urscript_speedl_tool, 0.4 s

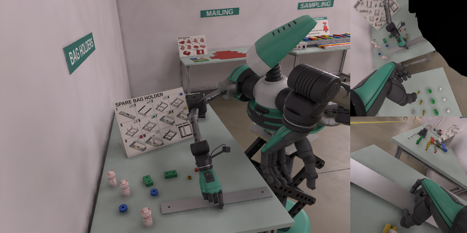R 120 717 714, 14 99 7, 14 4 -99, 31, tips 16 15 110, 16 78 110, 6 44 64, -10 40 58, -21 40 52. L 239 361 406, 21 89 -41, 41 -46 -79, 44, tips 15 -17 125, 21 -76 125, 4 -76 125, -12 -77 122, -27 -79 109. Base. Camera 717, -3 43 90, 100 7 0

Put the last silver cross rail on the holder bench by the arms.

speedl(in_tool([0.003, -0.002, -0.018, 0.02, 0.00, 0.00]), a=5) # right
rq_move(213) # right
set_thumb([0.000, 0.000, 0.000]) # right
set_index([0.000, 0.000, 0.000]) # right
set_middle([0.000, 0.003, -0.001]) # right
set_ring([0.001, 0.004, -0.002]) # right
set_little([-0.001, 0.002, -0.002]) # right
speedl(in_tool([0.000, 0.000, 0.000, 0.00, 0.00, 0.00]), a=5) # left
rq_move(138) # left
set_thumb([0.000, 0.000, 0.000]) # left
set_index([0.000, 0.000, 0.000]) # left
set_middle([0.000, 0.000, 0.000]) # left
set_ring([0.000, 0.000, 0.000]) # left
set_little([0.000, 0.000, 0.000]) # left
set_base([0.000, 0.000, 0.000])
